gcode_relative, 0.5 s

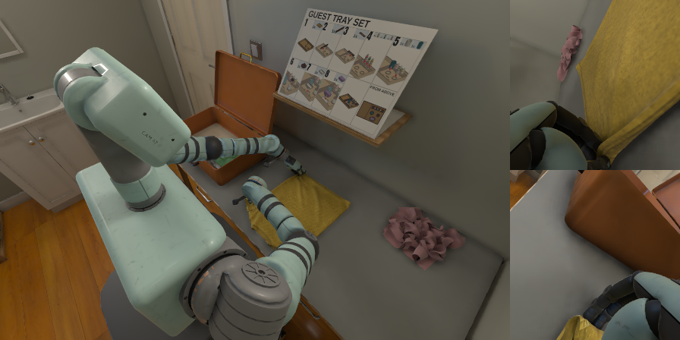R 353 191 14, -1 0 -100, 47 88 0, 22, tips 13 21 104, 18 55 105, 3 56 105. L 613 144 11, 34 -5 -94, -21 97 -13, 0, tips 13 -37 100, 17 -48 103, 3 -50 103. Base. Camera 5 -332 836, 42 55 -72, 75 -66 -7

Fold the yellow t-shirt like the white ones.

T1 G91 G1 X-2.5 Y-3.8 Z-0.5 A0.0 B0.0 C0.0 S16.8
T1 M100 (index) 0.0 -5.7 0.3
T1 M100 (middle) 0.0 -8.0 0.2
T2 G91 G1 X0.1 Y-3.4 Z0.0
T2 M100 (thumb) 0.9 -6.9 -4.2
T2 M100 (index) -0.3 6.6 -2.9
T2 M100 (middle) 0.5 5.4 -1.4
